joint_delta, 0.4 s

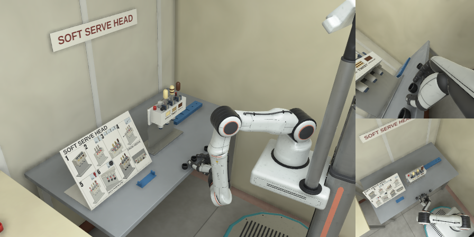R joints -46 71 117 125 -102 126, 515 59 14, 98 -19 -10, -19 -98 0, 27, tips 22 33 177, 22 100 178, 9 62 105, -14 57 94, -31 56 84. Torso joints 528. Base. Camera -67 1296 1128, 41 -74 -53, -87 -50 1

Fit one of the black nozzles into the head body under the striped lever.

R498500501501501500494t500506500i500495500m500500500r500500500l501500500 B500500500
